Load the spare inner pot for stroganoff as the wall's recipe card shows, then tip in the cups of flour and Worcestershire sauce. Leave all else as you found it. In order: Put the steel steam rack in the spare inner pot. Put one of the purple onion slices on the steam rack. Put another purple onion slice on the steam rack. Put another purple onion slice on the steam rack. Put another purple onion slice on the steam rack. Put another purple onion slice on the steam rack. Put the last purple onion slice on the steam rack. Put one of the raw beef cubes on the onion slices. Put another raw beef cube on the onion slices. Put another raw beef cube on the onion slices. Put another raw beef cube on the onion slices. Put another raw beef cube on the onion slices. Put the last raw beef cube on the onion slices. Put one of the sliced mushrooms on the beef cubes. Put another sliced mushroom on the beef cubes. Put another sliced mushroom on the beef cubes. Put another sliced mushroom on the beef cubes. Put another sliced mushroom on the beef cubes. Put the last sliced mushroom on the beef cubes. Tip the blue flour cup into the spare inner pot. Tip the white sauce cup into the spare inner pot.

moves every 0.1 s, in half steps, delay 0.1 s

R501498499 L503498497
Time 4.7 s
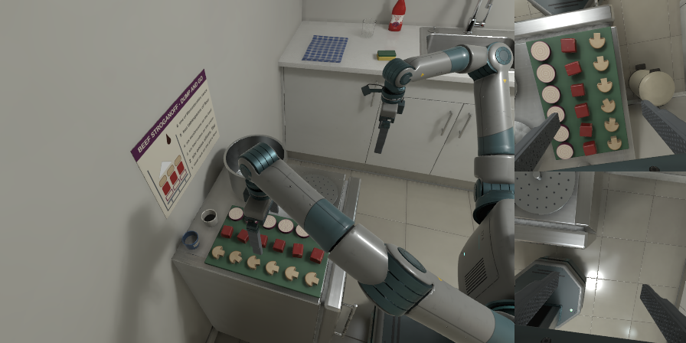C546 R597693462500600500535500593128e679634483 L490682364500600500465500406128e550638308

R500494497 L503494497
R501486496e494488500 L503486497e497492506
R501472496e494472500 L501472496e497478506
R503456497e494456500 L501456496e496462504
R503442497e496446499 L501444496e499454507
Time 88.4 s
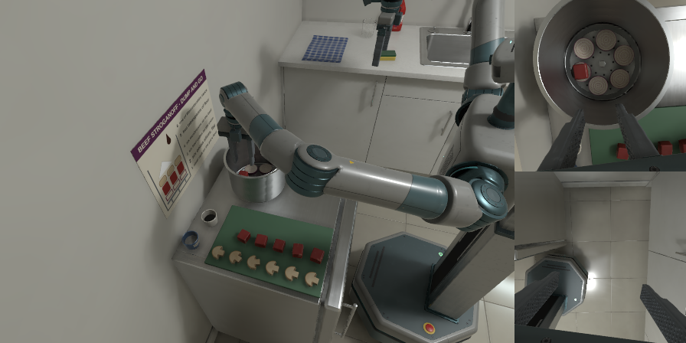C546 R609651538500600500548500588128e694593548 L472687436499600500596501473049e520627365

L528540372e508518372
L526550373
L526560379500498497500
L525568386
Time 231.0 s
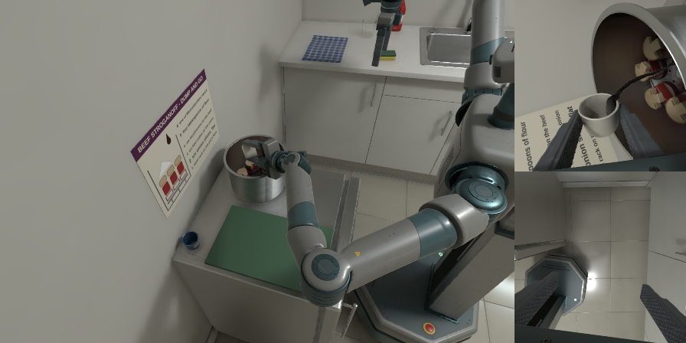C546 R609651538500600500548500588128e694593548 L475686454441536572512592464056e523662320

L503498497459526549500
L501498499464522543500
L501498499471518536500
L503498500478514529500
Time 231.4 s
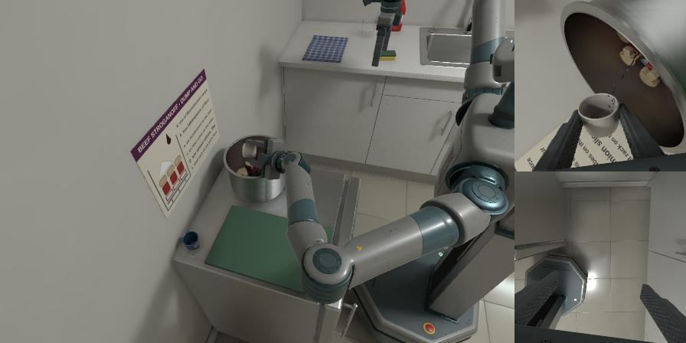C546 R609651538500600500548500588128e694592548 L475686453441536572484582446056e523656320

L503496500482510522500e499484507
L503498500489506514500
L501498499
hold
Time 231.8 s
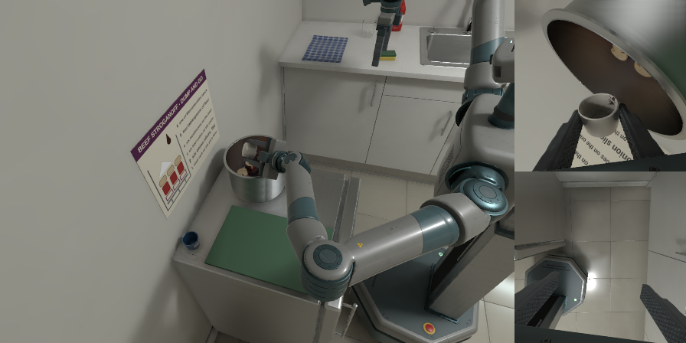C546 R609651538500600500548500588128e694593548 L475686454441536572468572438056e523654321

hold
hold
hold
hold
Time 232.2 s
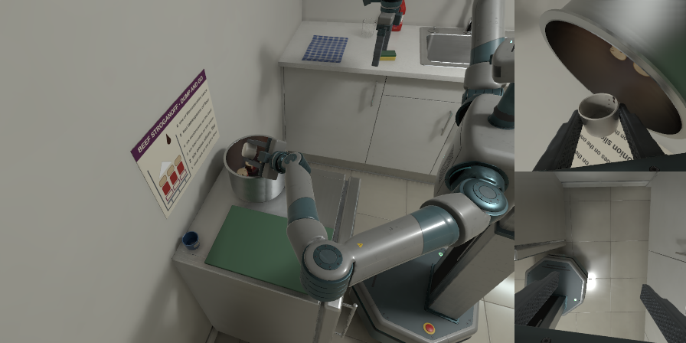C546 R609651538500600500548500588128e694593548 L475686453441536572468571438056e523654320

hold
hold
hold
hold
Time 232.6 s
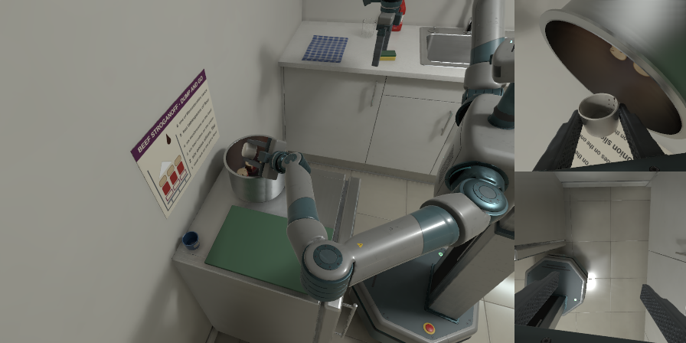C546 R609651538500600500548500588128e694593548 L475686453441536572468571438056e523654320

hold
hold
hold
hold
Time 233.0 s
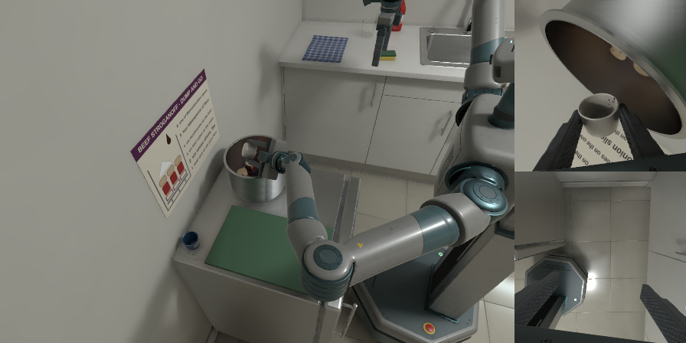C546 R609651538500600500548500588128e694593548 L475686453441536572468571438056e523654320

hold
hold
hold
hold
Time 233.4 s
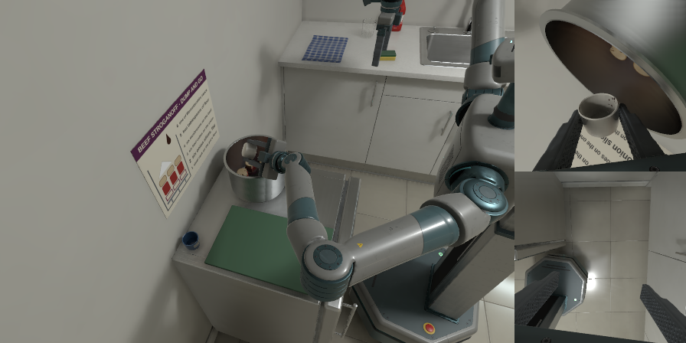C546 R609651538500600500548500588128e694593548 L475686453441536572468571438056e523654320

hold
hold
hold
L503496500512492484500
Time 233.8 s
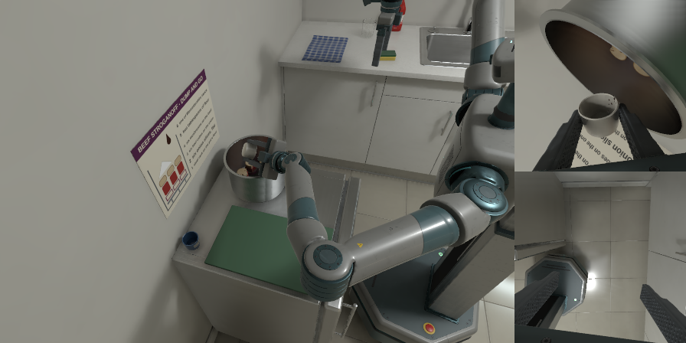C546 R609651538500600500548500588128e694593548 L475686453441536572468571438056e523654320

L503496500527482465500e497518503
L501498499548470441500
L501498499562462423500e498546496
L501498499571456413500
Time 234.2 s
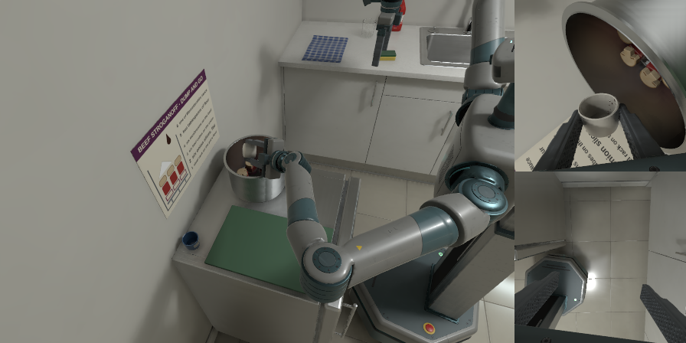C546 R609651538500600500548500588128e694593548 L475686454441536572491586449056e523656321

L501498499575454409500
L503496500575454409500e499554504
L501498499577454407500
L501496499575454409500
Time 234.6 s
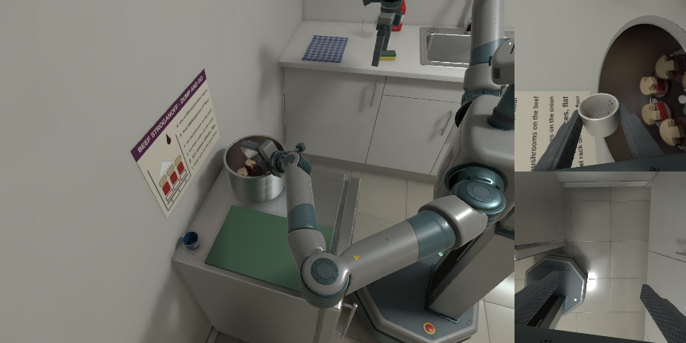C546 R609651538500600500548500588128e694593548 L475686454441537572541591487056e523665320

L503498497575454406500
L501498499575454406500e503560508
L501498499574454410500
L501498499564460420500e503548511
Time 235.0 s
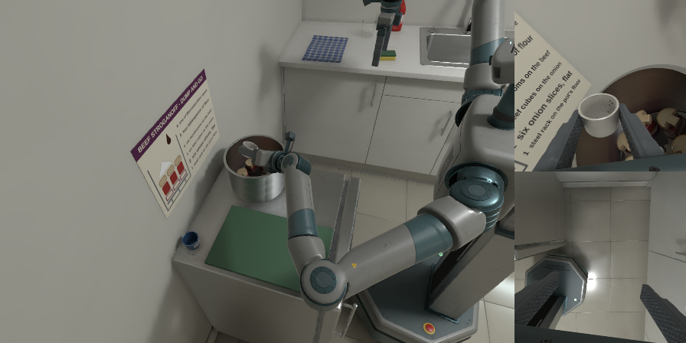C546 R609651538500600500548500588128e694593548 L475686453441537572577552537056e523675321

L498498496551468438500
L485496481531478461500
L466498463516486483500
L442496437505490494500e517492456
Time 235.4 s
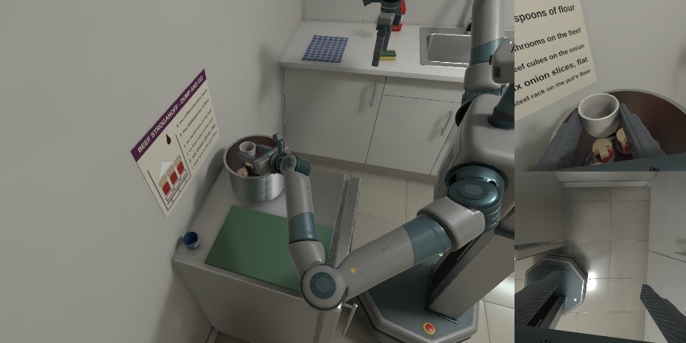C546 R609651538500600500548500588128e694593548 L474686453441536572578504562056e524682322

L423498419501492499500e521482446
L408496402500490500500e525476438
L404500398500490500500e527478440
L404514398500490500500e524484451
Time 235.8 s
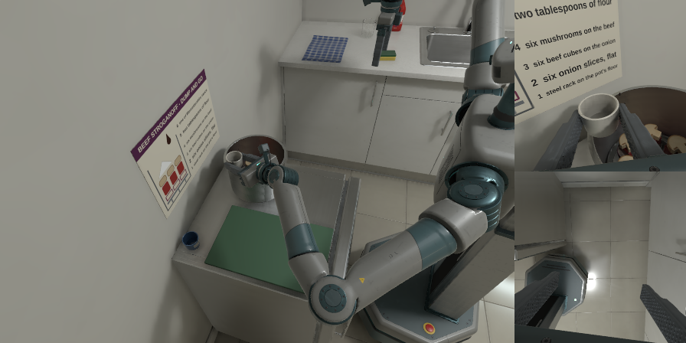C546 R609651538500600500548500588128e694593548 L461686439438536569574500567056e527679314

L408530402500490500500e523494458
L418560415501490501500e520512470
L431586427501490501500
L443608438501490501500
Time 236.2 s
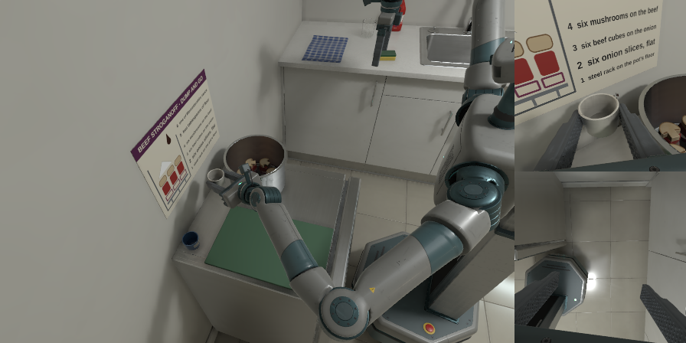C546 R609651538500600500548500588128e694593548 L446693423434536566571500571056e532678306

L450618445500490500500
L458622452499490501500
L464622460499490501500
L477610472e509550508
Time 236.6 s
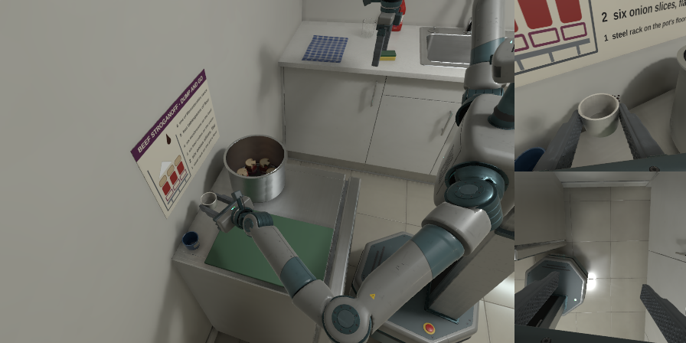C546 R609651538500600500548500588128e694593548 L437712414431536563567500574056e535685304

L488594483e506544511
L497566494
L501546499
L503524500
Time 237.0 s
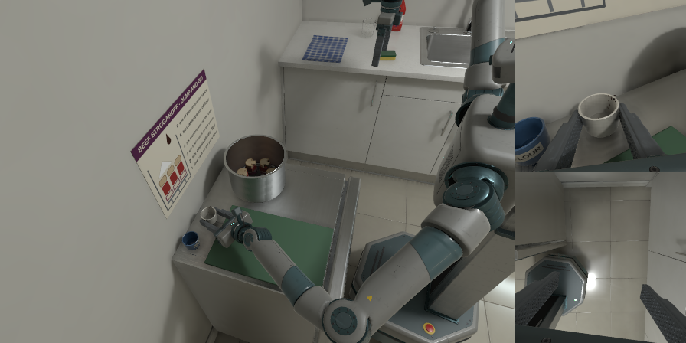C546 R609651538500600500548500588128e694593548 L435728411429536561565500576056e536693305

L501510499500500500516
L503500500
L503498500
hold
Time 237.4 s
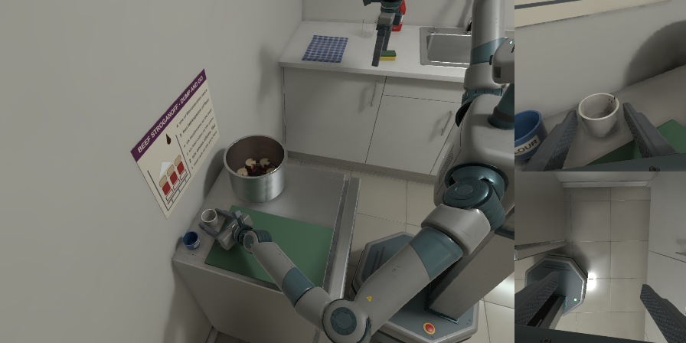C546 R609651538500600500548500588128e694593548 L434730411429536561565500576072e537695305

hold
hold
hold
hold
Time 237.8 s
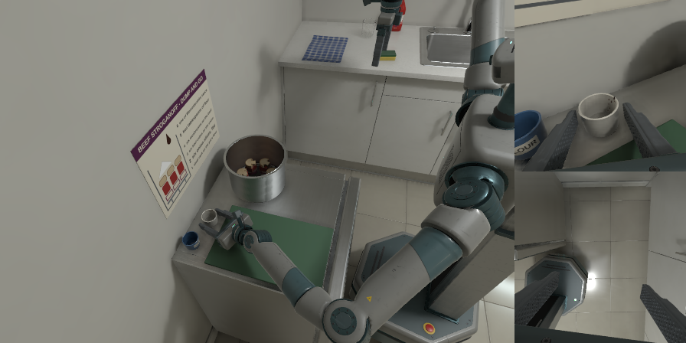C546 R609651538500600500548500588128e694593548 L435730411429536561565500576072e537695305

L503496500
hold
hold
L515486490
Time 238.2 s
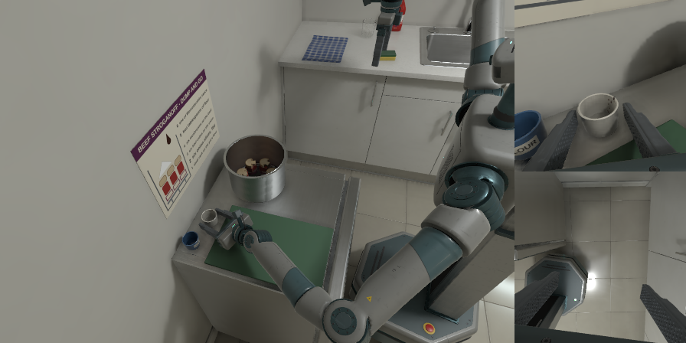C546 R609651538500600500548500588128e694593548 L435730411429536561565500576072e537695305

L530474477
L548458458
L559440449
L561416447
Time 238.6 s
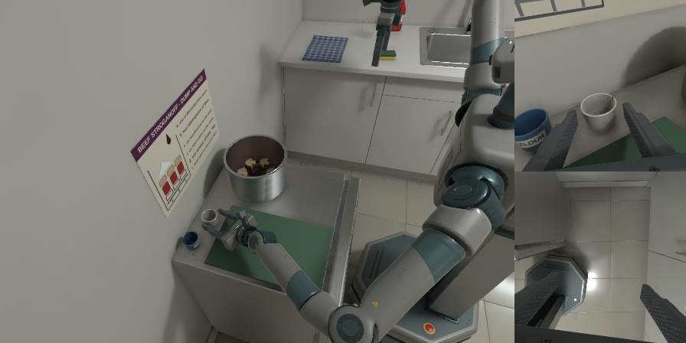C546 R609651538500600500548500588128e694593548 L440726407429536561565500576072e539693301

L555392453
L547376462e524422448
L540368469e520424458
L535368472e519430466
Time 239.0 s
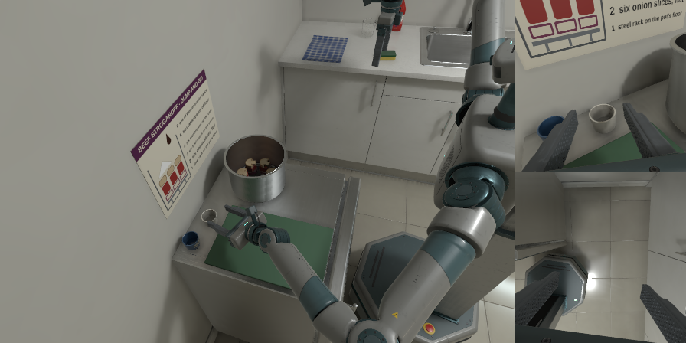C546 R609651538500600500548500588128e694593548 L448709400429536561565500576072e545683290

L533372474500500500540
L529392478500500500540
L524416484500500500539
L514450491
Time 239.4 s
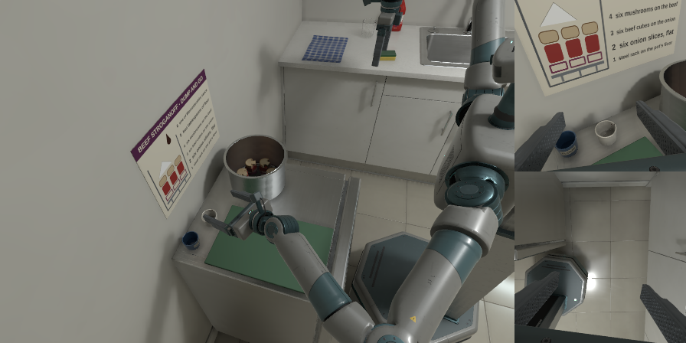C546 R609651538500600500548500588128e694593548 L453689395429536560565500576126e548672285

L507474496
hold
hold
hold
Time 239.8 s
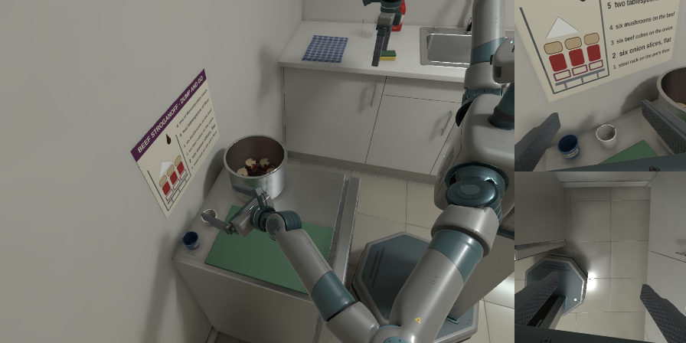C546 R609651538500600500548500588128e694593548 L454684395429536560565500576128e549670284

hold
hold
hold
hold
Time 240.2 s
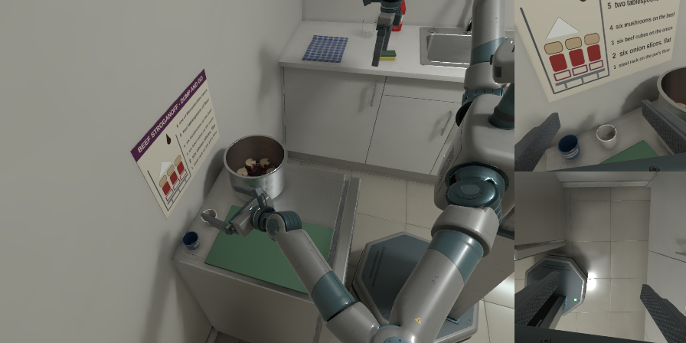C546 R609651538500600500548500588128e694593548 L454684394429536560565500576128e549670284

hold
hold
hold
hold
